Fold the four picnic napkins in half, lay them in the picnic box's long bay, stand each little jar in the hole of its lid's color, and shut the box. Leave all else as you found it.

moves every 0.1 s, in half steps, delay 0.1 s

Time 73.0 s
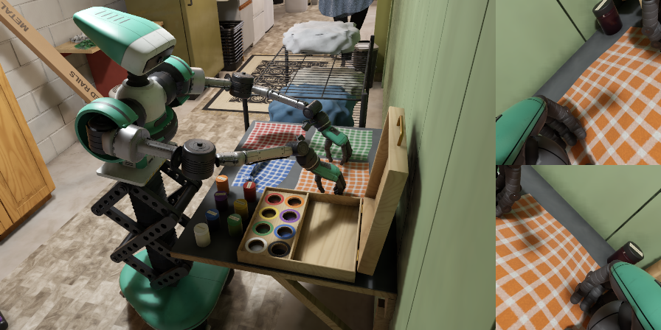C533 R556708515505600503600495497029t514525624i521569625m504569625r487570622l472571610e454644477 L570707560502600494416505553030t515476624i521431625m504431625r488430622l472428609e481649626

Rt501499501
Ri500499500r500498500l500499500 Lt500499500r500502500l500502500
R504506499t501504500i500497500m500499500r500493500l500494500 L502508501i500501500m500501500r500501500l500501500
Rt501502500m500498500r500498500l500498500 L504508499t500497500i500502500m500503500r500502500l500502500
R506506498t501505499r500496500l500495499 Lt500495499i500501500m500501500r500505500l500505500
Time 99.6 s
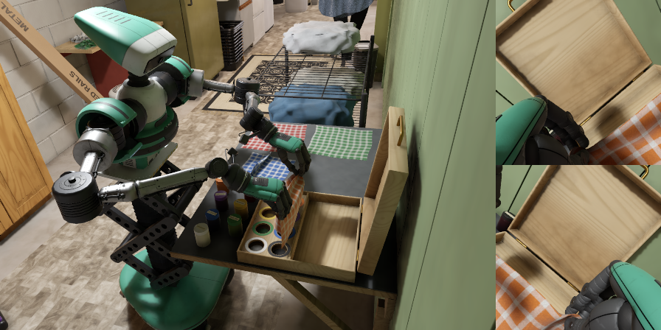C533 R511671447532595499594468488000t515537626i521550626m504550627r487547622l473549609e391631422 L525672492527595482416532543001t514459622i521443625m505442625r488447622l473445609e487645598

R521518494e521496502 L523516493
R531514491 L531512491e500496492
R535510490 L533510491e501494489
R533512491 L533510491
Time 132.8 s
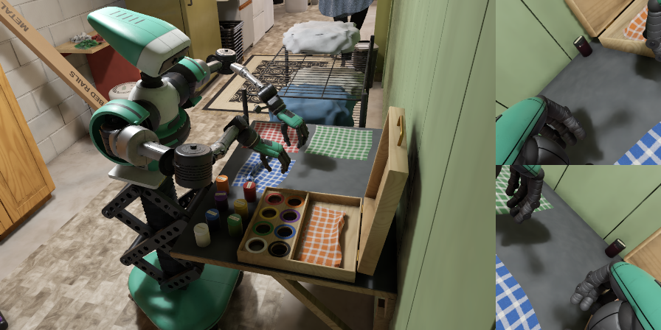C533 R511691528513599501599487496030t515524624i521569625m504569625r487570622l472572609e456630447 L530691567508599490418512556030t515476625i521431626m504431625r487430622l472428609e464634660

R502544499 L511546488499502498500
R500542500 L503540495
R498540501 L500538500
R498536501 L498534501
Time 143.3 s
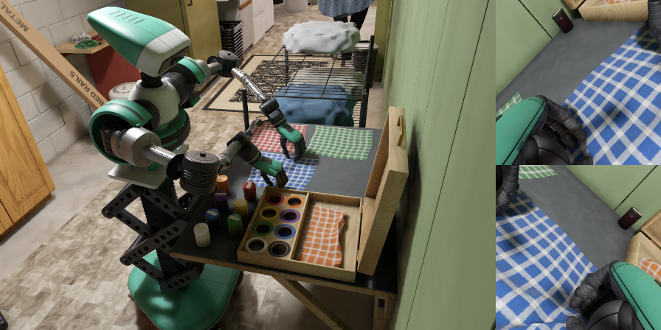C533 R509708529505600503599496485010t516538621i521562624m504565623r487564622l472566609e458638451 L527708572501600495420504560019t516468623i521433626m504434625r487433622l472431609e464636659

R504500499t500503500i500497500m500497501r500498500l500498500 L502504499t500490497i500507498m500502499
R504502499r500497500l500497500 L504504499499500498500t500489497i500506499m500502499
Rt500503500i500497500m500497500 Li500504499r500501500
R502502499499500498500r500497500l500497500 L502502499i500502500m500502500r500501500l500501500
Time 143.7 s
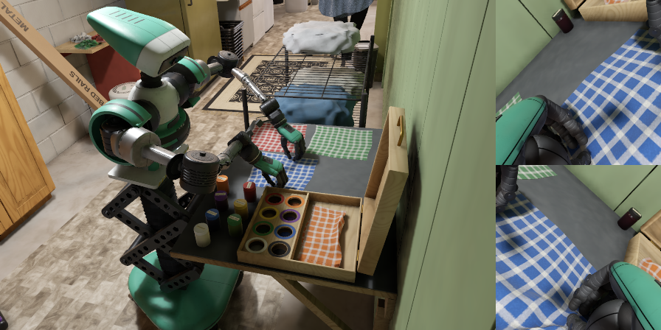C533 R509708528505600503599496485004t516542621i521559624m504562624r487561622l472563609e458638451 L528708572502600494420505560007t516460621i521440624m504436624r487438622l472437609e464637659

Rt500499501r500497500 Lt499511504i500496502m500500502r500498500l500498500
R499502498500500500500t499497501i499500500l500497500 Lt499508503i500496501m500498501r500501500l500501500
Rt499496502r500498500 Lt499510503i500496501m500500501r500498500l500498500
Rt499495502i500501501m500500501 L500502500t500509502
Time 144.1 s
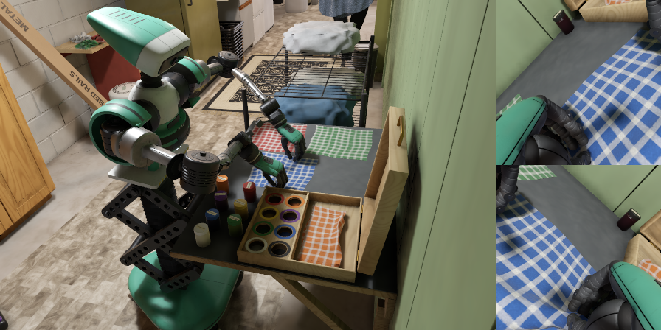C533 R510708528506600503599495485003t516541622i521558624m504560624r488558622l472560609e458638451 L528708572502600494420505560009t515462622i521439625m504437625r487438622l472436609e465637659

R500502500t499495502i501502501 Lt499510502m499500501
Rr500499500l500499500 Lt499511502
L498498501t499511502
Rm500500501r500499500l500499500 L499494502t499512502i500499500m500498501r500498500l500498500
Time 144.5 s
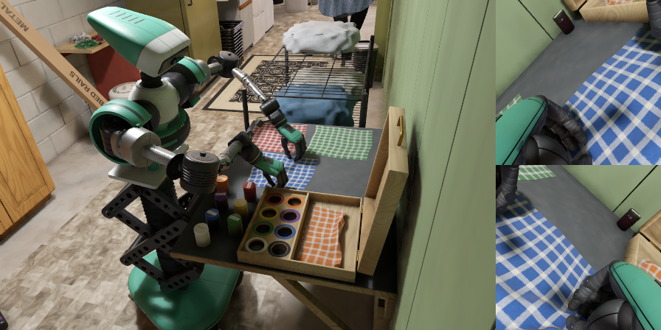C533 R510708528506600503599495485005t516540623i521559625m504560624r488556622l472558609e458638451 L528708571502600494420505560013t515465623i521437625m504438625r487437622l472435609e465637659

L499492502t500510502
L498492501t500508501i500496500m500496500r500496500l500496500
Rr500499500l500499500 L496494501t500499500
L494496502t500497499i500497500m500497499r500497500l500497500
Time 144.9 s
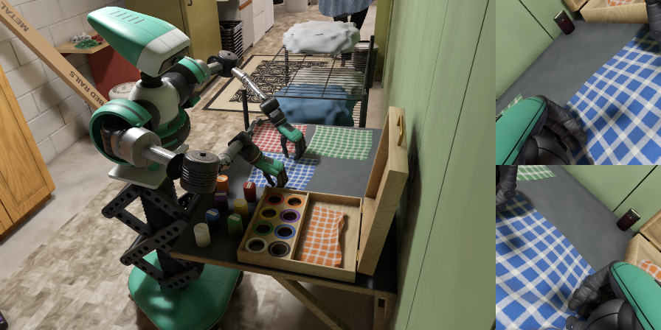C533 R510708528506600503599495485005t516539623i521560625m504559625r488556622l472557609e458638451 L528707572502600494420505560027t515478625i521436625m504435626r487435622l472433609e464636659

L495498504t500498499i500496500m500497500r500497500l500496500
L495498504r500497500
L492498502t500503500i500495500m500495500r500495500l500495500
Rt500496501 L492498502i500497500m500497500r500497500l500497500
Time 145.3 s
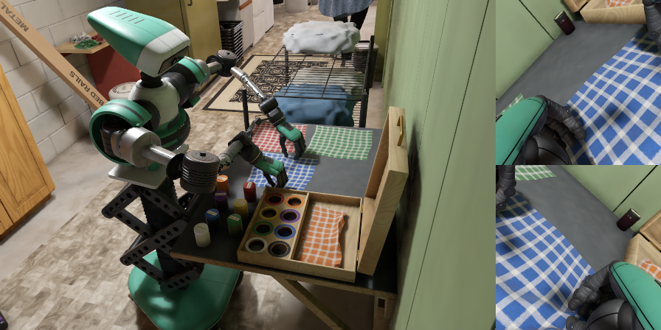C533 R510708528506600503599495485005t516539623i521560625m504559625r488555622l472556609e458638451 L527706573502600494420505560030t515476624i521431625m504431625r487431622l472428609e463636660

L495500504t500505500i500495500m500495500r500495500l500495500
L495500504t500503500i500498500m500498500r500498500l500498500
L495500504t500505500i500496500m500495500r500495500l500496500
L494502502
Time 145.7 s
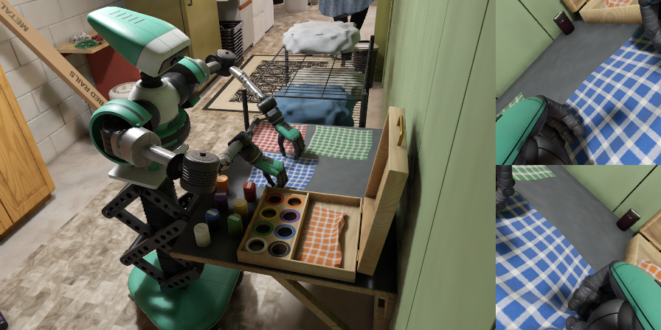C533 R510708528506600503599495485005t516539623i521560625m505559625r488555622l472556609e458638451 L525706573502600494420505560039t515480624i521426625m503426625r487425622l472423610e462635661

L496506501
L498508501i500499500
L500508500
L500508500
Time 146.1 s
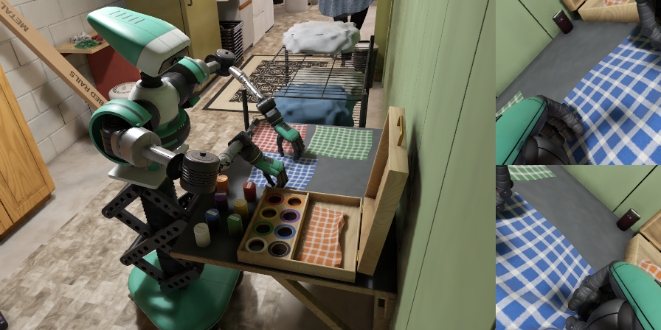C533 R510708528506600503599495485005t516539623i521560625m505559625r488555622l472556609e458638451 L525707574502600494420505560045t514483624i521423625m503423625r487422622l472421610e461635661

Lt501500500
hold
hold
L502506499t501499500m501501500r500503500l500502500
Lt501498500i500502500m501502500
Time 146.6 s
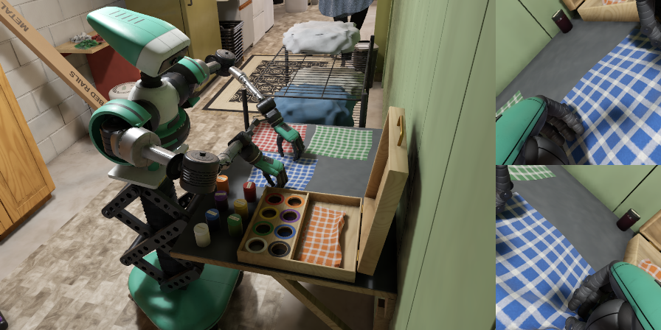C533 R510708528506600503599495485006t516538623i521560625m505559625r488555622l472556609e458638451 L525707574502600495420505560045t514483624i521423625m503423625r487422622l472421610e462635661

L502506499t501496500m500501500r500506500l500505500
L504506499t501498500m500502500r500502500l500501500
Lt501497500m500501500r500504500l500504500
L506506498498500499500t501492500i500503500m500502500
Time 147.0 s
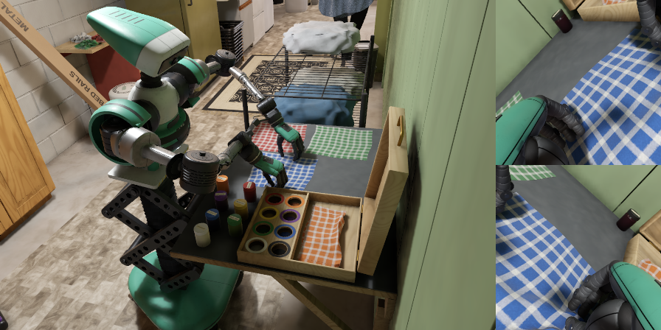C533 R510708528506600503599495485006t516538623i521560625m505559625r488555622l472556609e458638451 L525707573502600495420505560045t514484624i521425625m504425625r487427622l472424610e462635661

Lt501494500m500503500r500501500l500501500
L505508496t501496500i500501500m500501500r500502500l500502500
Lt501490499i500502500m500502500r500502500l500503500
L506508498t501497500i500504500m500504500l500502500
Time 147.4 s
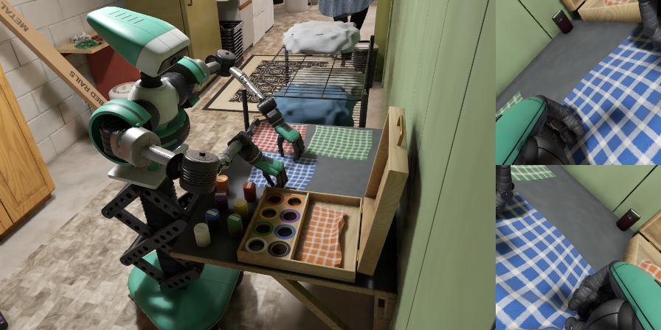C533 R510708528506600503599495485007t516538623i521560625m505560625r488555622l472556609e458638451 L525707573502600494420505560044t514487625i521427625m504427625r487430622l472427610e462636660

L506508498t501493500i500501500m500501500r500502500l500502500
L508508498t501497500i500501500m500502500
Lt501495500r500503500l500503500
L506508498t501490499i500503500m500502500r500503500l500503500
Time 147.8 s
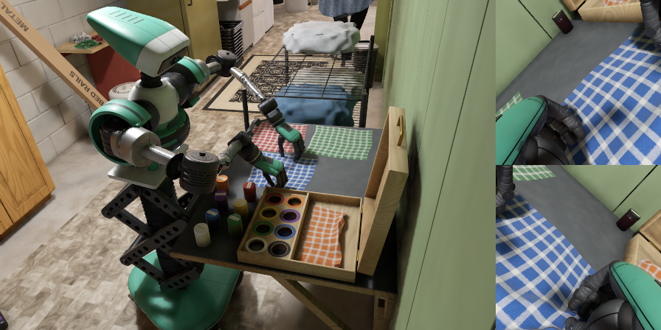C533 R510708528506600503599495485007t516538623i521560625m505560625r488555622l472556609e458638451 L526707573502600494420505560044t515489625i521429625m504430625r487432622l472430610e463636660

L506508498t500496500i500501500m500502500r500501500l500502500
L506508498497500497500i500504500m500505500r500502500l500502500
L508508498i500504500
L506508498t500496500i500504500m500505500r500503500l501502500
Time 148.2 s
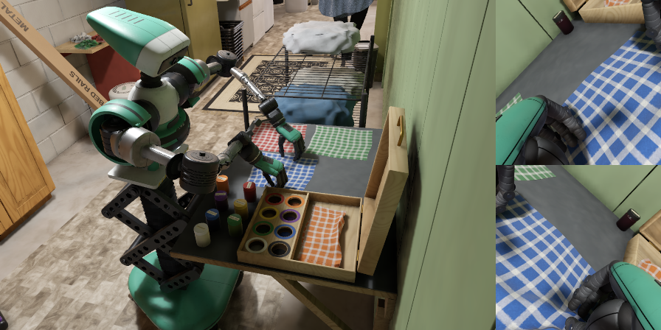C533 R510708528506600503599495485007t516538623i521560625m505560625r488555622l472556609e458638451 L527707572502600494420505560043t515491625i521433625m504434625r487435622l472433610e463636660

L506510498t500494500i500499500m500501500r500503500l501503500
L506510498t501488499i500501499m500501499r500504500l500504500
Lt500495500i500502500m500501500r500500499l500500499
Lt501492500i500501500r500503500l500503500
Lt501486500i500503500m500503500
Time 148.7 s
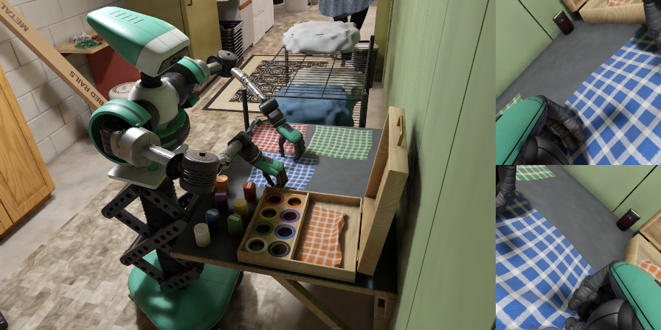C533 R510708528506600503599495485007t516538623i521560625m505560625r488555622l472556609e458638451 L527707572502600494420505560042t515493624i521435625m504436625r487439622l472436609e464636660

Lt501479499i500506499m500504499r500503500l500503500
Lt501478498i500506498m500504498r500502500l500502500
Lt501491500i500499501m500501500r500498500l500498500
Lt501487499i500501500m500502500r500503500l500503500
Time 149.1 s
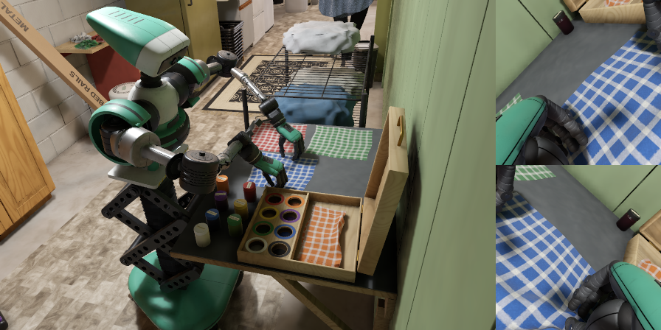C533 R510708528506600503599494485007t516538623i521560625m505560625r488555622l472556609e458638451 L527707572502600494420505560034t515489624i521441624m504441624r487441622l473439609e464636660

Lt500492500i500496501m500498501r500498500l500498500
Lt501485499i500501500m499500500r500502500l500503500
Lt501479497i500503499m500501499r500501500
Lt502475496i500507498m500503499
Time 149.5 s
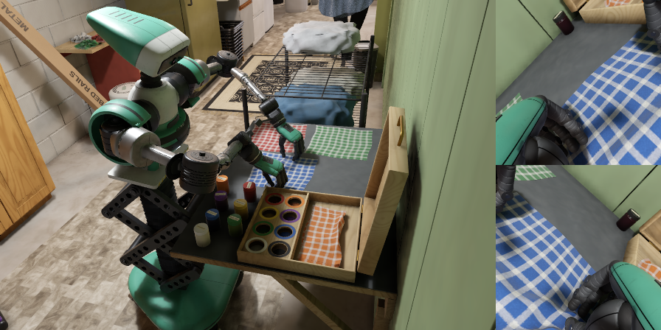C533 R510708528506600503599495485007t516537623i521560625m505560625r488555622l472556609e458638451 L527707572502600494420505560033t515488625i521439625m504440625r487441622l472440609e464636660

Lt502475496i500506498m501504499r500502500
L504506499i500505499m500504500r500503500l500502500
Lt501489498i500504500m500504500r500504500l500503500
L502500499499500498500t500495499i500504500m500504500r500504500l500504500
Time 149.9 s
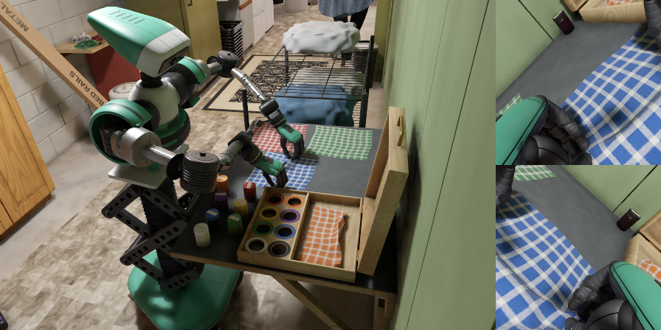C533 R510708528506600503599495485007t516537623i521560625m505559625r488555622l472556609e458638451 L528708572503600493420506560002t517463621i521447623m504445624r487445622l472442609e464636659

Lt499499500i500502500r500504500l500504500
Lt499502501i500501500m500503500r500504500l500505500
Lt499504502i500500501r500504500
Lt499504502i500499501l500503500
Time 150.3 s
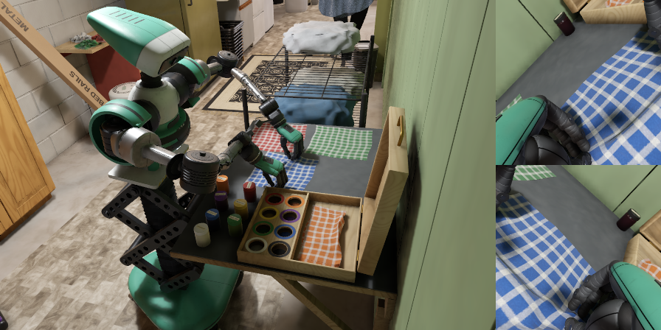C533 R510708528506600503599495485007t516537623i521560625m505559625r488555622l472556609e458638451 L528708572503600493420507560001t516463622i521449623m504447624r487450622l472448610e464636660

L498500501t499503501m500502500r500502500l500502500
Lt499503501i500500501r500502500l500502500
hold
Lt500503501m500502500
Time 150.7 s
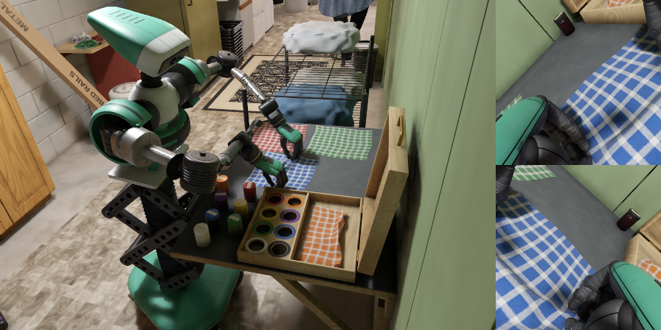C533 R510708528506600503599495485007t516537623i521560625m505559625r488555622l472556609e458638451 L527708572503600493420507560003t515466623i521448625m504448625r487452622l472451610e464636660

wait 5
R498500501 L500498500
R498496501501500502500 L500494500501500502500
R500490500 L502488499503500503500m500501500
R500486500501500502500 L502484499
